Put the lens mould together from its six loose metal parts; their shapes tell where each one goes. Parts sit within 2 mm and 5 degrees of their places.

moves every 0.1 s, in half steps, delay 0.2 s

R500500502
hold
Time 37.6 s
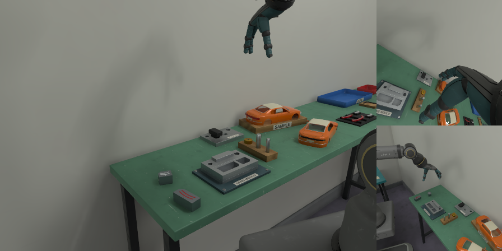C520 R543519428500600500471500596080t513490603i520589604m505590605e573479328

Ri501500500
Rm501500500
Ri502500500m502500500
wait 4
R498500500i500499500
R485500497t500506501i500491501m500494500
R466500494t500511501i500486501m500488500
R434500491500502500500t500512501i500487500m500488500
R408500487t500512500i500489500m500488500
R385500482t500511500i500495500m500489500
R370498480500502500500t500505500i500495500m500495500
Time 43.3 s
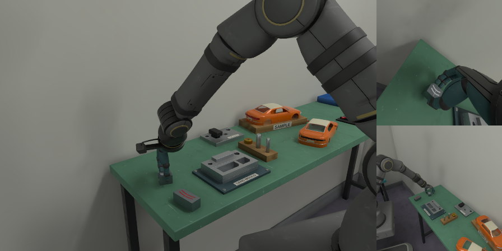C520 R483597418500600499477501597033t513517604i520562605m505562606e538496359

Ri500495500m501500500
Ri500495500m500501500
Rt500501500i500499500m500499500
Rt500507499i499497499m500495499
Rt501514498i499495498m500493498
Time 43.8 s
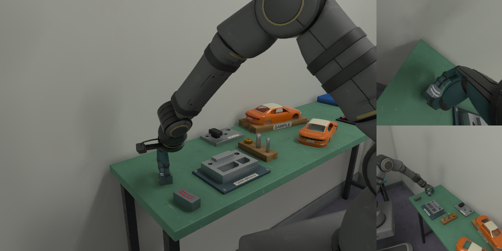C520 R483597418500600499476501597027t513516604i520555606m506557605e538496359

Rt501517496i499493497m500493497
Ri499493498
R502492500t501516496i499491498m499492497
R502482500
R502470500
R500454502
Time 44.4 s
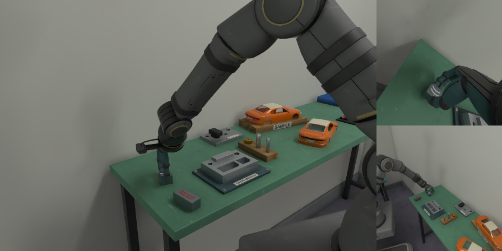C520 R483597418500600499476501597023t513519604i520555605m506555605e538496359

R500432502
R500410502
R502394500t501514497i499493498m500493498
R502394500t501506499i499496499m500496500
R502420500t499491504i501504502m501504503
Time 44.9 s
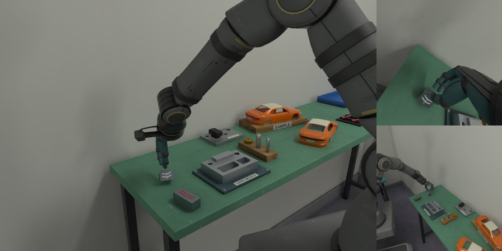C520 R483587418500600500477500597005t513530602i519547604m505548602e542492357

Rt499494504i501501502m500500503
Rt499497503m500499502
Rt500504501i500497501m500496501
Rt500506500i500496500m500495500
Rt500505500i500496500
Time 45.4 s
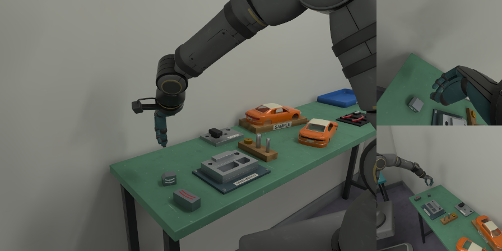C520 R483573417500600500476500597006t513529605i520547605m505547605e548488354

Rt499499501i501504502m500495497
Rt499483502i500521503m499490487
Rt500472502i496534501m499490471
Rt501467499i495535497m500496466
Rt501472496i496523496m501503475
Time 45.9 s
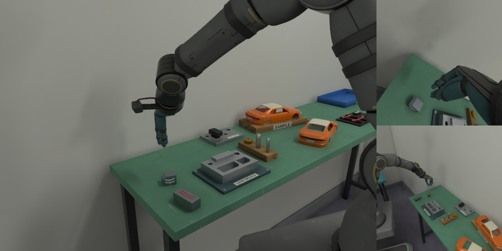C520 R483573417500600499476501597000t513532606i521547607m505541604e548488354

Rt500481496i495513496
hold
Rm500501497
Rm500501497
B500499501
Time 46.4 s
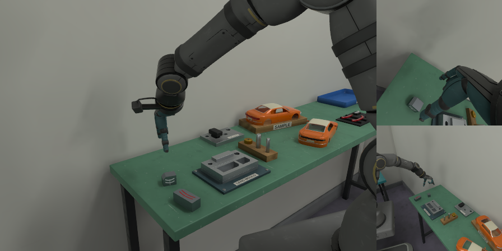C520 R483573417500600499476501597057t513491604i514586605m505535565e548488354

B503494506
B510483516
B518470528
B525459539
B529451548
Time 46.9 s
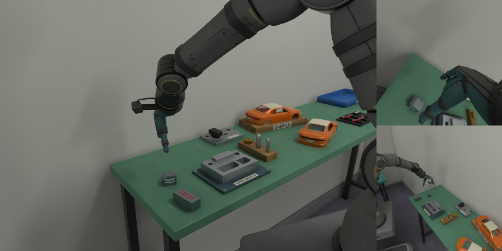C520 R482573417500600500475500597060t513489603i513587604m505536562e550488355

B533445553
B535443555
B535444554
B531449551
B526456544
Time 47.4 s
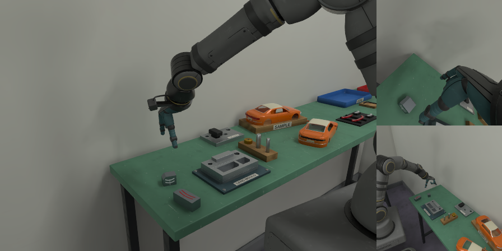C520 R486573422500600500461500592060t513489603i513587604m505536562e562488372

B520465534
B514476522
B506489510
hold
hold
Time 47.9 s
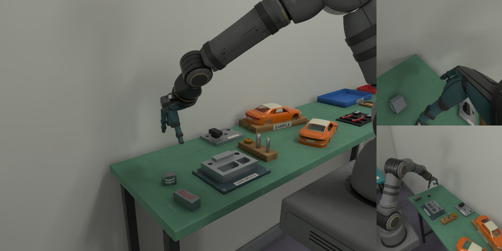C520 R488573428500600499447501585060t513489603i513587604m505536562e570488388

hold
hold
R501500498504492501500t500503501i500497501
R501500494511482502500t500508501i500492501
R499498488519468504500t500511501i500488501
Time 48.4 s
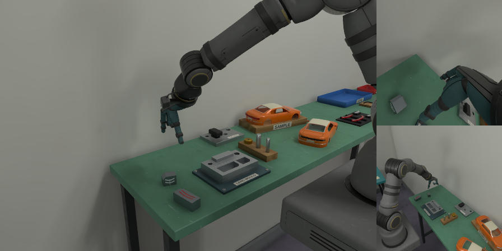C520 R488573428500600500447501585060t513489603i513587604m505536562e570488388

R498498484526458504500t500512501i500490500
R499498478533446502500t500504500
R498500474537440501500t500504500i500501499
R499500471541436499500t500503500i500499500
R499502471542436494500t500504500i500499500
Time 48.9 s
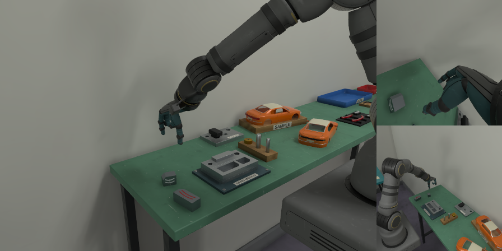C520 R487573426497599512431489572040t513502605i513573606m505536562e572486385

R499504471545436489500i500496500
R497504472546436487500t499500500i500500499
R497508472547438483500t500502500i500498500
R497510472549440480500t500510500i500491500m500500498
R498520474550442478500t500501500i500501500m500500501
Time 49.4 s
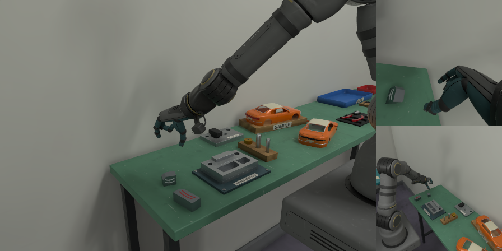C520 R487573421491592538408478531036t513505605i513571605m505536562e574485382

R496530474550444476500t500498500m500500501
R496552476545450475500
R497570480540458476500
R499576486527472483500
R500570492516484490500
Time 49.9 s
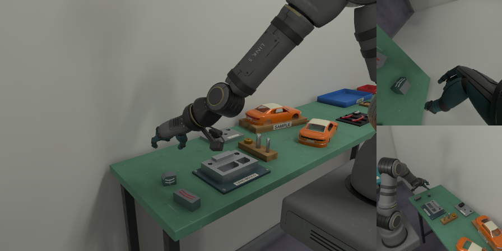C520 R486577416484577561401490487034t513507605i513572605m505536563e573486382

R501546498
hold
R500508502
hold
hold
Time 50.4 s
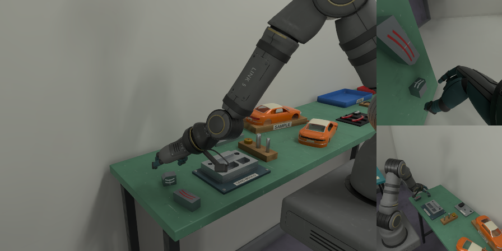C520 R485589414482571569403500474035t513506605i513573605m505536563e565490385

hold
hold
R501514504i500499500
R501528506t500505500i500494500m500500499
R501540506498500500500t500501500i500497500m501500500
R501542506t500502500i500496500m500500499
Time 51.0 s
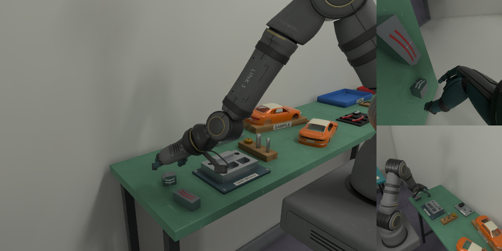C520 R485590415482571568403500474035t513506605i513572605m505536563e564491385

R503538503i500501500m500500501
R503530503m499500500
R502522501
R500514502
R500508502m501500500
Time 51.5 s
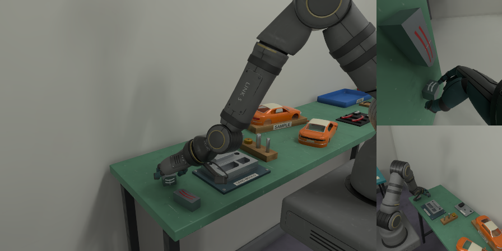C520 R485598415482571568403500474031t513509605i513569605m505536562e560495388

hold
hold
Rt500502500i500497500
Rt500504500i500495500
Ri500495500
Rt500504500i500495500
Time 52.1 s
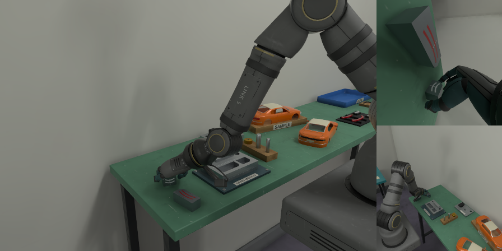C520 R485599415482571568403500474031t513509605i513569605m506536562e558496389

Rt500504500i500495500
Rt500504500i500495500
Rt500505500i499500500
Rt500501500i500499500
Rt500507499i501493499m500500499
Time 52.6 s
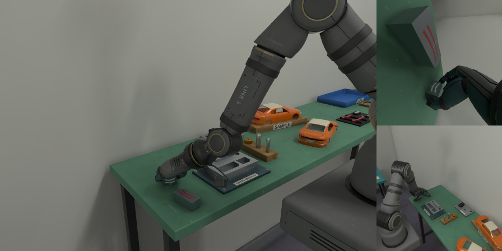C520 R485599415482571568403500474021t513515605i513562605m506536562e558496389

Rt501512497i502486497m500500497
R500498500t501516496i502482496
R500492500i502484496m500500497
R500486500t501517496i502483496m500500497
R500476502
R502470501m500500497
R502462501
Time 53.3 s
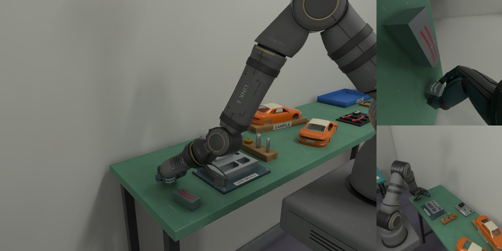C520 R485599415482571568403500474019t513517604i513560605m506537558e559496389

R502460501
R500464502494500499500m500500498
R500470502485500495500
R499478504473500492500
R499480506465500490500m500501499
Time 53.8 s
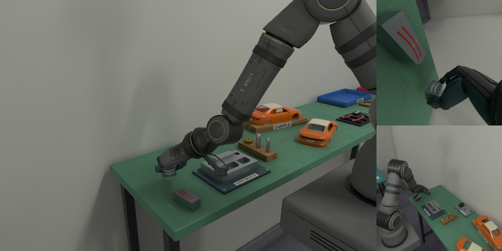C520 R485592415482571568403500474019t513517605i513560605m506537555e563492387

R500484508458500489500
R500484508454500488500
R500484510452500487500
R500484510450500487500
R500484510450500487500e515512548
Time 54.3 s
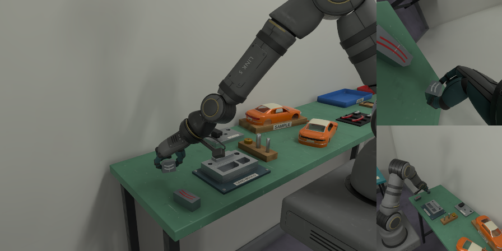C520 R485589415487587547403500474019t513517605i513560605m506538553e568490391

R498484511450500487500
R498486509450500487500
R496488507450500487500e484520520
R498492509450500487500e479524524
R497494507450500487500e478530528
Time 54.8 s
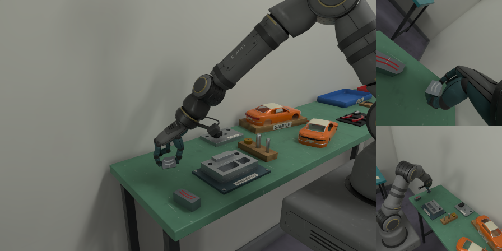C520 R485587416495598518403500474019t513517605i513560605m506538553e571492400

R500496508450500487500
R500498510452500487500
R500500510452500487500
R500502508452500487500
R500502508450500487500
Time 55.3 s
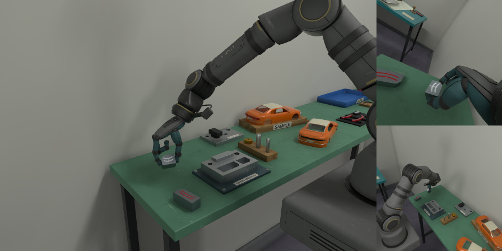C520 R485586416504599484403500475019t513517605i513560605m506538553e567498406

R500502508450500487500
R498502509450500487500
R499502506452500487500
R499502506456500488500
R501502506462500488500
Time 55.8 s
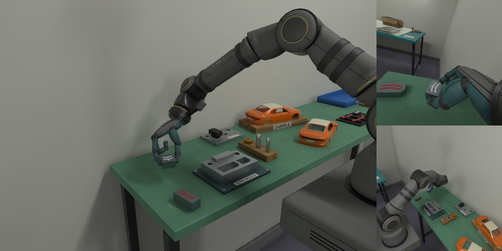C520 R485587417512587453403500474019t513517604i513560605m506538553e562509414

R501502504471500492500
R501502504480500494500
hold
hold
hold
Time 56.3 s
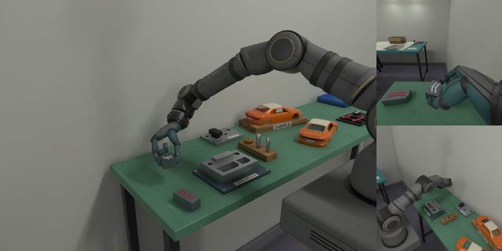C520 R485587417518571432403500474019t513517604i513560605m506538553e559519418

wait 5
R502496500
hold
R501496498
hold
hold
hold
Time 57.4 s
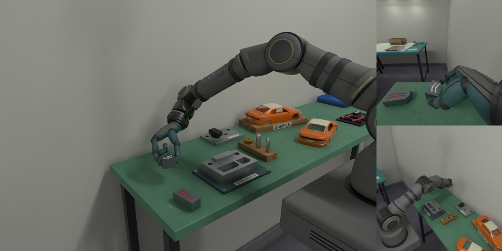C520 R485587417519571432403500474019t513517604i513560605m506538553e559520419

hold
R500512502
R500526502498500500500
R500540502
R502544501e496530511
R502544500e499530513
R502542501e500528510
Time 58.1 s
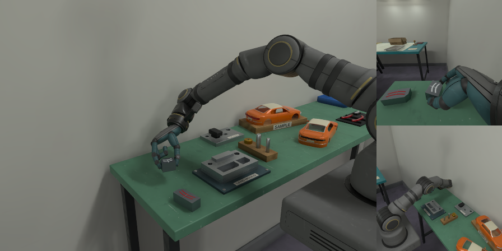C520 R485590417518570431403500474019t513517604i513560605m506538553e558522419

R502534501
R502526501
R502516500
R500512500t502513498i501487497
Rt501504499i501495499
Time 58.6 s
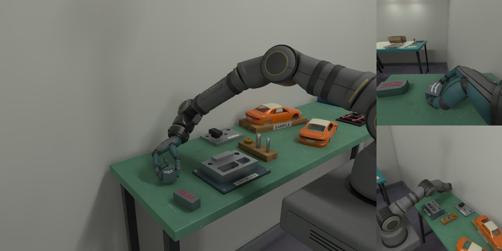C520 R485598417518570431403500474019t513517604i513560605m506538553e558528421

Rt500499500i500501500
Rt500499500i500502500
Rt500499500i500502500
Rt500498500i500502500
Rt500495500i500506500m500500501
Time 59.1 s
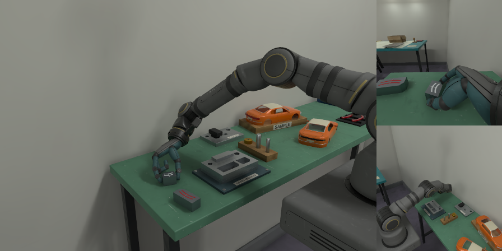C520 R485600417518570431403500474022t513515605i513562606m506538553e557529421

Rt500494500i500507500m500499505
Rt500496500m500499506
Rm500499506
Rm500500504
R502490501
R502478500m499500502
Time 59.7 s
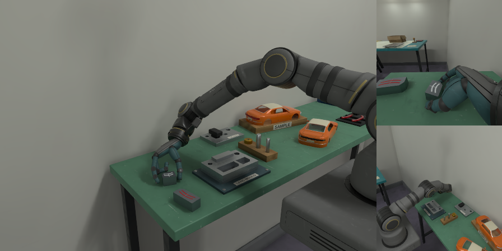C520 R485600417518570431403500474031t512509605i513570606m506536560e557529421

R502460500
R502448500m500500501
R502440501
R500438502
R500444502
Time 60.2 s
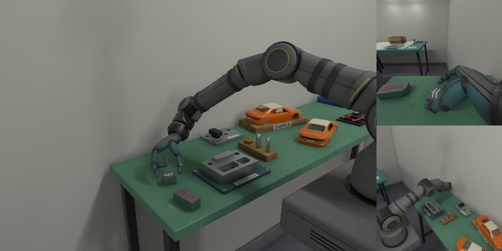C520 R485594417518570431403500474031t512509605i513570606m505536562e558526420

R502454500
R502470500
hold
hold
hold
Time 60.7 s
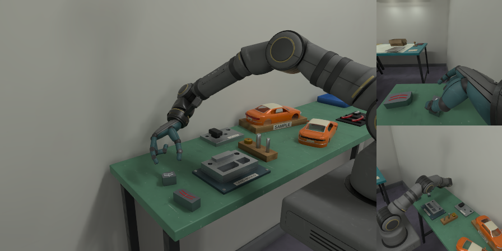C520 R485585417518570431403500474031t512509605i513570606m505536562e559520419

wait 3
Ri500501500
Rt500495501i501506501m499501510
Rt500489501i504513501m499510528
Rt500484499i505515499m499535539
Rt500486498i506512498m501547530
Rm501541514
Rm501524502
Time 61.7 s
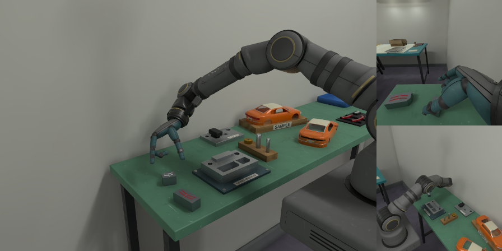C520 R485585417518570431403500474054t512498605i516583606m504547592e559519419

hold
hold
hold
R500498502500506502500t500508501i500494501m500497500
R502496501500514502500t500513501i500489501m500491500
R502494501500524502500t500515501i500486501m500488500
